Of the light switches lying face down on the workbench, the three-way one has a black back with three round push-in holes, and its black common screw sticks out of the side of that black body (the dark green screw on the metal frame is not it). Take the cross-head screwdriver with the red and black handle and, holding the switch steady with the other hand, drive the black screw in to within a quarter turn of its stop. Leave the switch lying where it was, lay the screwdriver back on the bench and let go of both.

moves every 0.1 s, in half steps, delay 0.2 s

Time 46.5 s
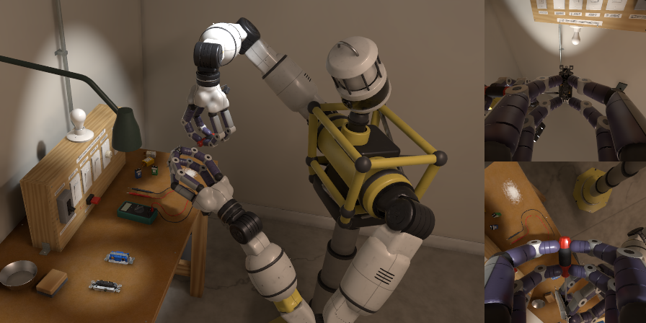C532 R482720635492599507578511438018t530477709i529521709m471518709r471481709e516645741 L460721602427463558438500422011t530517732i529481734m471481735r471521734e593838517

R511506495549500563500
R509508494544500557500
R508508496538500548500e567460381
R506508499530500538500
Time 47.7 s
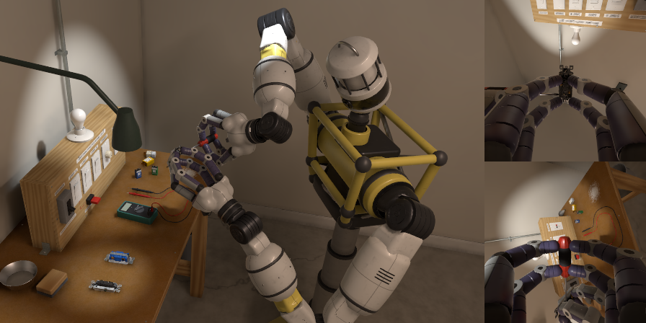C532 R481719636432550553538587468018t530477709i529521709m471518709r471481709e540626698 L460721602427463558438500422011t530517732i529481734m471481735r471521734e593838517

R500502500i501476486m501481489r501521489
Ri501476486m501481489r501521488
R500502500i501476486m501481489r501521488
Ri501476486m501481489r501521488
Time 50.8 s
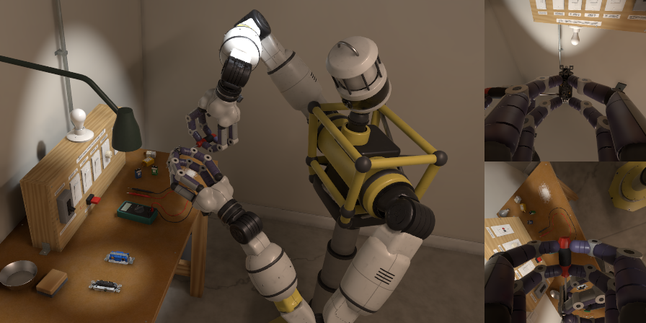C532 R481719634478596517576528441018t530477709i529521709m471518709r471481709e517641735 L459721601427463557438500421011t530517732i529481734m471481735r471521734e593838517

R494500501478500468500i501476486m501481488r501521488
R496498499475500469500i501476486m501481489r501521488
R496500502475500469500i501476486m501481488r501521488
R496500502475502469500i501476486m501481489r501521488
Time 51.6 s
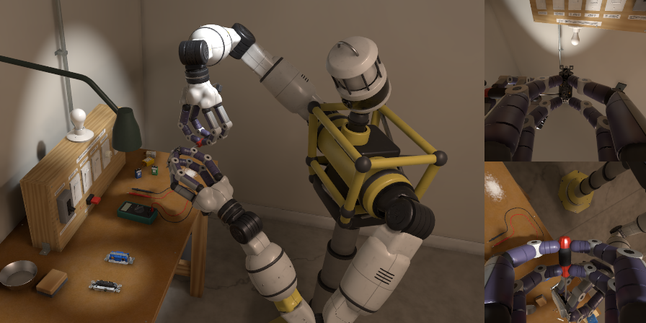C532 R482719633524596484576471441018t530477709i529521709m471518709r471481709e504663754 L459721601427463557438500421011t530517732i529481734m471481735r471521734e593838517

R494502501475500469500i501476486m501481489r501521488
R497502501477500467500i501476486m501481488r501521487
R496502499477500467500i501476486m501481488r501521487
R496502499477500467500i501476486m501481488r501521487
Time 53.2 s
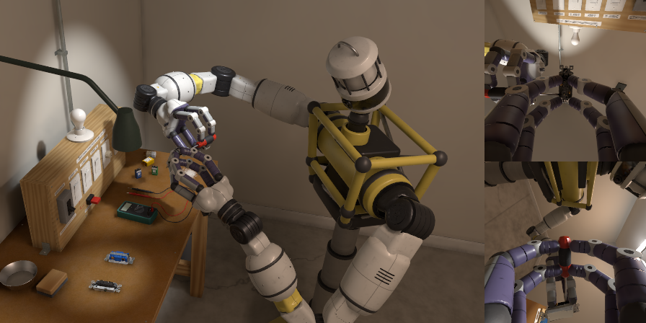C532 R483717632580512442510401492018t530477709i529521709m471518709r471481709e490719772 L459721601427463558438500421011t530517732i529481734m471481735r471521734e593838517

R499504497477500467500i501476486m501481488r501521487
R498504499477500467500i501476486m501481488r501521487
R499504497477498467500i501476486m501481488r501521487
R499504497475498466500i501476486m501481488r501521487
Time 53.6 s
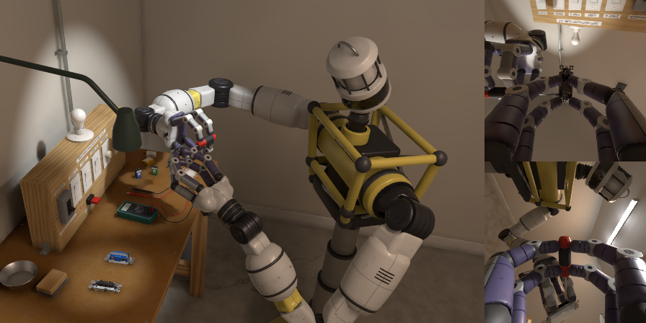C532 R483717632580484442487401510018t530477709i529521709m471518709r471481709e490734773 L459721601427463558438500421011t530517732i529481734m471481735r471521734e593838517

R499504497477500467500i501476486m501481489r501521488e503566492
R499502497479498471500i501476486m501481488r501521487
R501502498483498476500i501476486m501481488r501521487
R499502497486500481500i501476486m501481488r501521487
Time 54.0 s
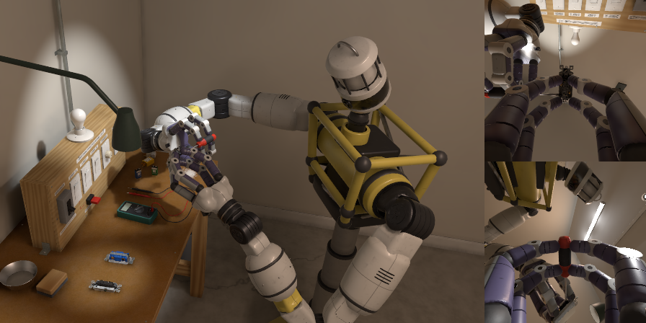C532 R483716632574457448466410526018t530477709i529521709m471518709r471481709e491748772 L459721601427463558438500421011t530518732i529481734m471481735r471521734e593838517

R499500497490500486500i501476486m501481488r501521487
Ri501476486m501481488r501521487
Ri501476486m501481488r501521487
R498500499i501476486m501481488r501521487
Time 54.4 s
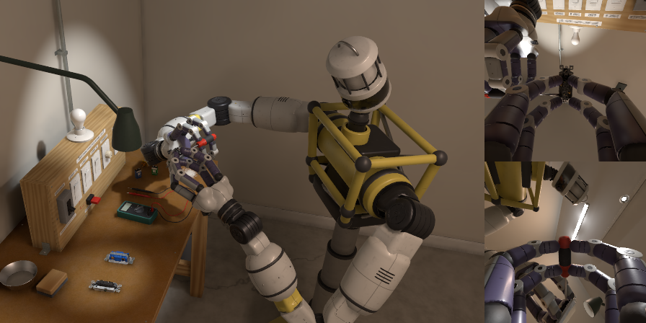C532 R483716632569447451457415532018t530477709i529521709m471518709r471481709e491754771 L459721601427463557438500421011t530518732i529481734m471481735r471521734e593838517

Ri501476486m501481488r501521487
Ri501476486m501481488r501521487
Ri501476486m501481488r501521487
R500500500497500501500i501476486m501481488r501521487
R505500503i501476486m501481488r501521487
R507500507502500501500i501476486m501481488r501521487
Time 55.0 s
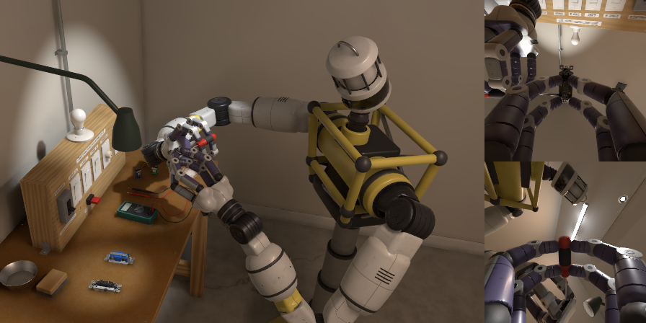C532 R483716633569446451457416533018t530477709i529521709m471518709r471481709e491754771 L460721601427463558438500421011t530517732i529481734m471481735r471521734e593838517

R505498511507500507500i501476486m501481488r501521487
R503498509514500519500i501476486m501481488r501521487
R502496504521500529500i501476486m501481488r501521487
R500494500529500539500i501476486m501481488r501521487
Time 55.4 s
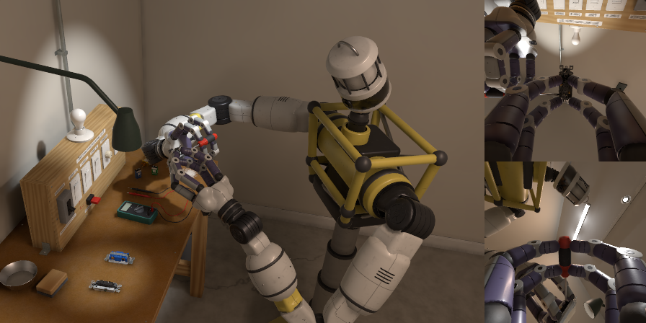C532 R484716634572453449463412529018t530477709i529521709m471518709r471481709e492751773 L460721602427463558438500422011t530517732i529481734m471481735r471521734e593838517

R499492502537500549500i501476486m501481488r501521487
R499492502539500556500i501476486m501481488r501521487
R500490500541502560500i501476486m501481488r501521487
R502490497544502559500i501476486m501481488r501521487
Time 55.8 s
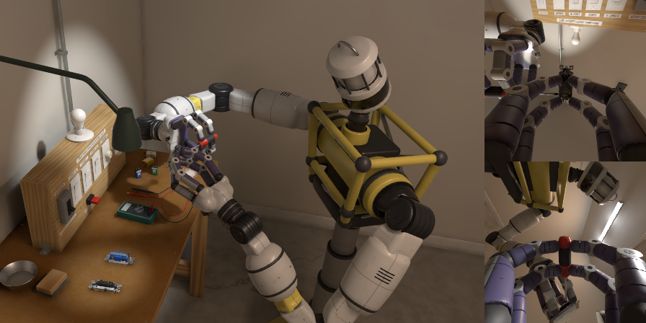C532 R484717634581492442494400505018t530477709i529521709m471518709r471481709e491731774 L460721602427463558438500422011t530517732i529481734m471481735r471521734e593838517

R504490498544500559500i501476486m501481488r501521487
R504492498544500559500i501476486m501481488r501521487
R502492497545502562500i501476486m501481488r501521487
R505492496547500566500i501476486m501481488r501521487
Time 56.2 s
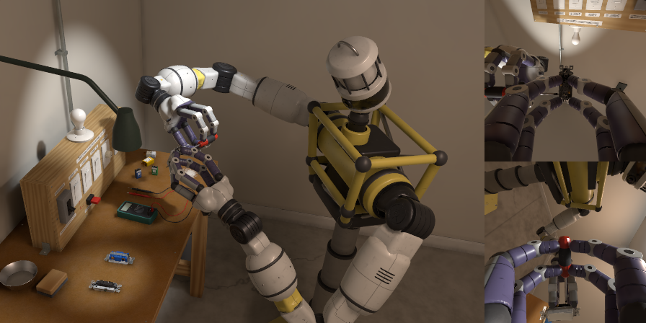C532 R484719634573543447534410474018t530477709i529521709m471518709r471481709e492705771 L460721602427463558438500422011t530517732i529481734m471481735r471521734e593838517

R508492496547500566500i501476486m501481488r501521487
R507494493548500564500i501476486m501481488r501521487
R508494496548500564500i501476486m501481488r501521487
R509496494546500563500i501476486m501481488r501521487
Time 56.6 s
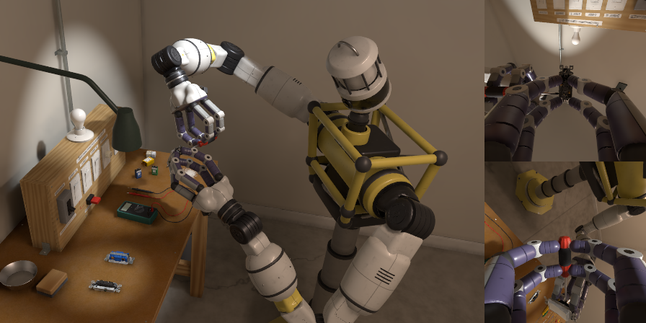C532 R483719635542586470568448448018t530477709i529521709m471518709r471481709e498677762 L460721602427463558438500422011t530517732i529481734m471481735r471521734e593838517

R511498495546500563500i501476486m501481488r501521487e559378424
R509500494548500564500i501476486m501481488r501521487e565382411
R510500492550500565500i501476486m501481488r501521487
R509502494548500564500i501476486m501481488r501521487
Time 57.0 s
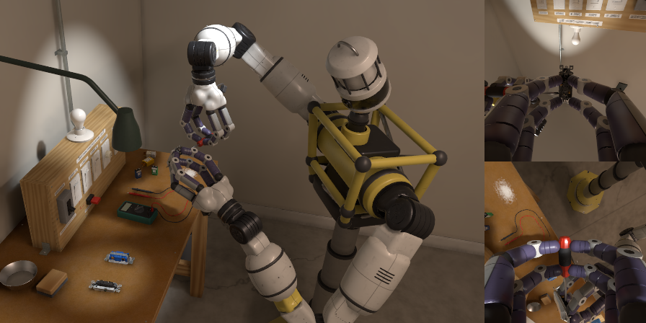C532 R482720635498600503579503439018t530477709i529521709m471518709r471481709e510652747 L460721602427463558438500422011t530517732i529481734m471481735r471521734e593838517

R509504494546498563500i501476486m501481488r501521487
R511506495548498562500i501476486m501481488r501521487
R509506494544500557500i501476486m501481488r501521487e582434369
R506508495537500549500i501476486m501481488r501521487e589442377
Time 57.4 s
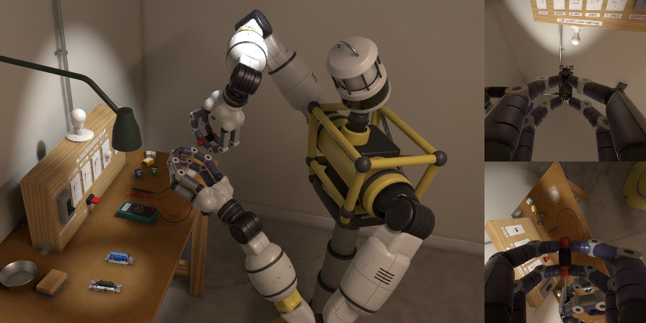C532 R482719636454581537563559450018t530477709i529521709m471518709r471481709e524634722 L460721602427463558438500422011t530517732i529481734m471481735r471521734e592838517

R506506499530500538500i501476486m501481488r501521487e593450392
R507506500522498527500i501476486m501481488r501521487e576466417
R504504501513498516500i501476486m501481488r501521487
Ri501476486m501481488r501521487
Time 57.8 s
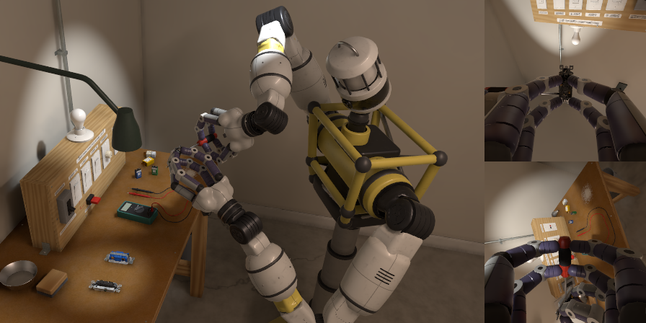C532 R481718636434553553541585466018t530477709i529521709m471518709r471481709e543624698 L460721602427463558438500422011t530517732i529481734m471481735r471521734e593838517

Ri501476486m501481488r501521487
Ri501476486m501481488r501521487
Ri501476486m501481488r501521487
R501502498i501476486m501481488r501522487
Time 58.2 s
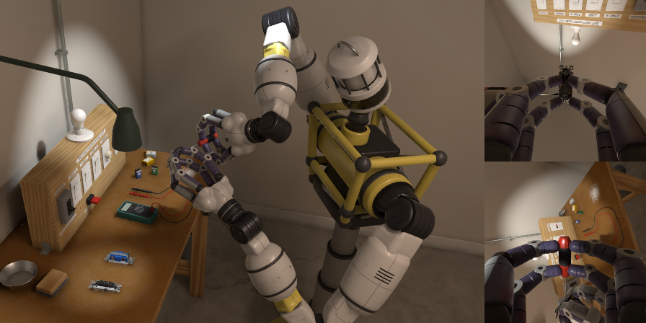C532 R481718636432550554539586468018t530477709i529521709m471518709r471481709e544623697 L460721602427463558438500422011t530517732i529481734m471481735r471521734e593838517

Ri501476486m501481488r501522487
R499502497i501476486m501481488r501522487
R499502494i501476486m501481488r501521487
R497500493i501476487m501481489r501521487
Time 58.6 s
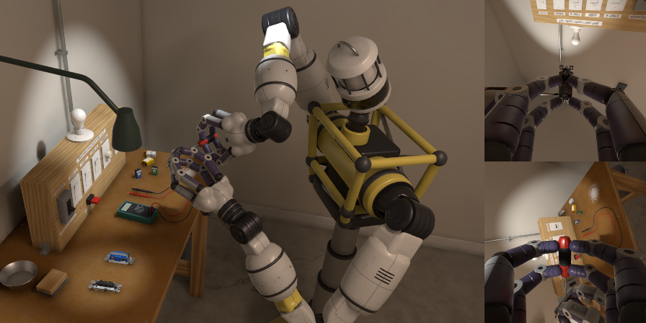C532 R481719636432551553539586468018t530477709i529521709m471518709r471481709e544624697 L460721602427463558438500422011t530517732i529481734m471481735r471521734e593838517

R497500493i501476487m501481489r501522487
R496500495i501476486m501481488r501522487
R495500494502498501500i501476486m501481488r501522487
Ri501476486m501481488r501522487
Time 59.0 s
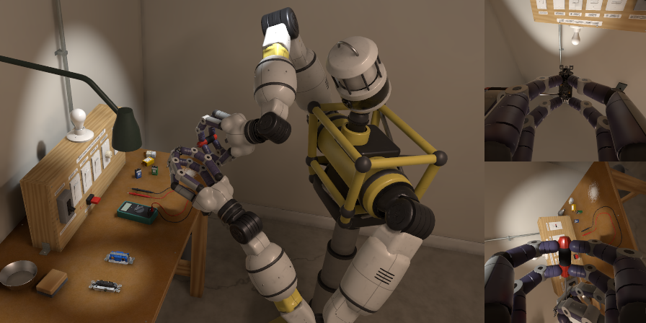C532 R481719635432551554539586468018t530477709i529521709m471518709r471481709e543624695 L460721602427463558438500422011t530517732i529481734m471481735r471521734e593838517

R498498496500500500500i501476487m501481489r501522487
Ri501476487m501481489r501522487
Ri501476486m501481488r501521487
R499500497496500495500i501476487m501481489r501521487
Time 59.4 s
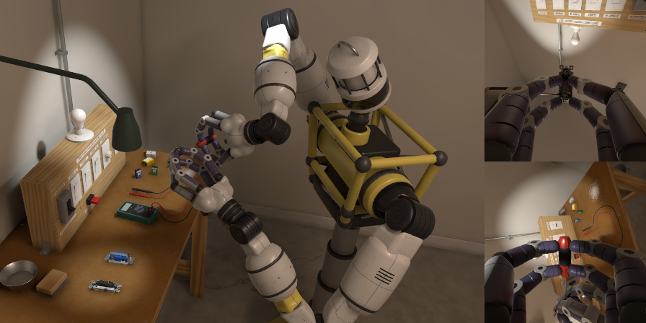C532 R480719634432550554539586469018t530477709i529521709m471518709r471481709e543624695 L459721601427463557438500421011t530518732i529481734m471481735r471521734e593838517

R499498497492500490500i501476487m501481489r501522487
R497498501489500485500i501476487m501481489r501522487
R497498501485498483500i501476487m501481489r501522487
R497496501483500476500i501476487m501481489r501522487
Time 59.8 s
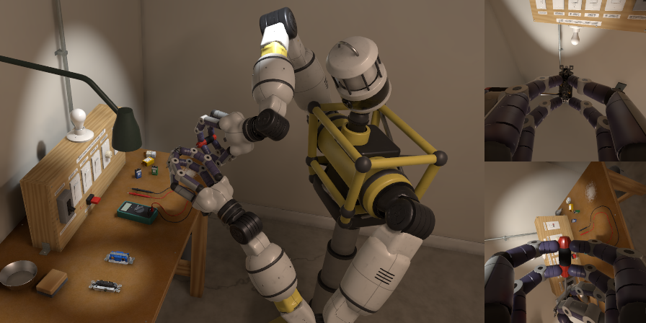C532 R480719634436557551545582465018t530477709i529521709m471518709r471481709e541625700 L459721601427463557438500421011t530518732i529481734m471481735r471521734e593838517

R497496501479500471500i501476487m501481489r501522487
R496498499475500469500i501476487m501481489r501521487
R494498501475500469500i501476486m501481488r501522486
R496496499475500469500i501476486m501481488r501522486e461526568
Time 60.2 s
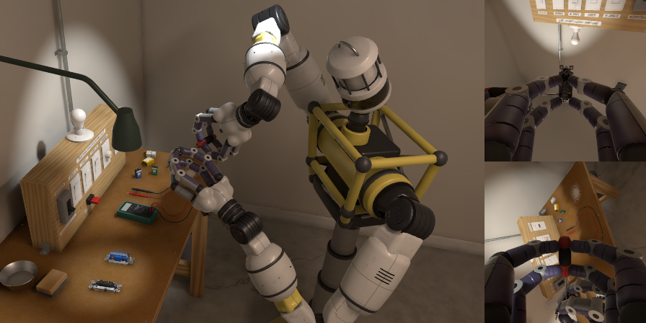C532 R481719634448575541560566454018t530477709i529521709m471518709r471481709e533628714 L459721601427463557438500421011t530518732i529481734m471481735r471521734e593838517

R496498499475500469500t500514492i501476487m501481489r501522487
R494498501475500469500i501476487m501481489r501522487
R494498501475500469500i501476487m501481489r501522487
R496498499478500468500i501476486m501480488r501521486
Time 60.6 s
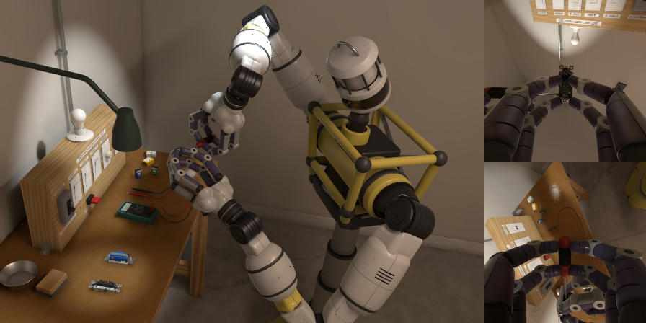C532 R481720634468591525572541444018t530477709i529521709m471518709r471481709e525634729 L459721601427463557438500421011t530518732i529481734m471481735r471521734e593838517

R496498499477500467500i501476486m501481488r501522486
R494500501475500469500i501476486m501481488r501522486
R495500504477500470500i501476487m501481489r501522487
R497498501477500470500i501476487m501480489r501522487
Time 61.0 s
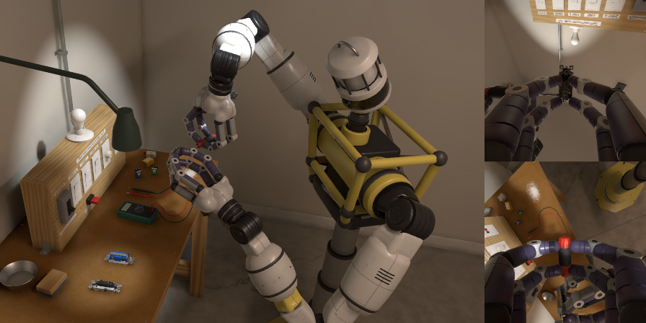C532 R481720633490599509579513440018t530477709i529521709m471518709r471481709e516644741 L459721601427463557438500421011t530518732i529481734m471481735r471521734e593838517

R496500499477500467500i501476486m501481488r501522486
R494502501477500467500i501476486m501481488r501522486
R494502501475500469500i501476486m501481488r501522486
R494500501475500469500i501476487m501481489r501522487
